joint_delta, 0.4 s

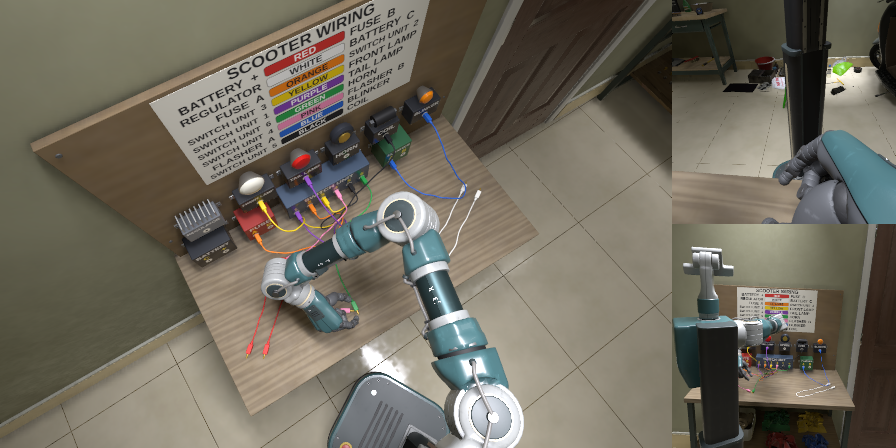R joints 86 48 -118 95 -60 98 95, 329 -255 106, -40 -50 -77, -77 64 -1, 21, tips 15 22 124, 16 72 125, 7 43 74, -10 41 66, -21 39 60. Torso joints 741. Base. Camera 289 -115 1127, 17 -29 -94, -87 -49 0

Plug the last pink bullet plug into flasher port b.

R442490517378559445504501t500500500i500500500m500500500r500500499l500500500 B500500500
